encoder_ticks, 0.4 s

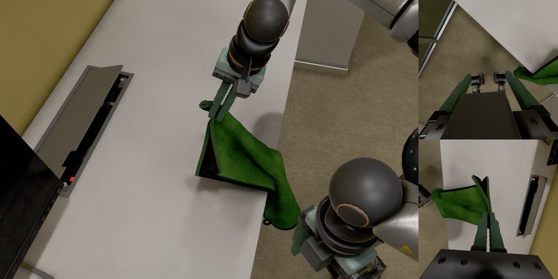R joints 123 74 -111 115 -95 90 -7, 429 -381 188, 28 -16 -95, 67 -67 31, 4. L joints 105 1 -89 64 103 -98 65, 473 -31 213, 0 0 -100, 0 -100 0, 80. Torso joints 242. Camera 708 74 798, -30 -53 -79, -86 50 0
3447,2890,789,3354,969,3072,1970,4,3246,2054,1039,2776,3222,934,2783,80,242

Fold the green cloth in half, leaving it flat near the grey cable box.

3383,2884,761,3275,879,2986,1917,0,3246,2054,1039,2776,3222,934,2783,80,243
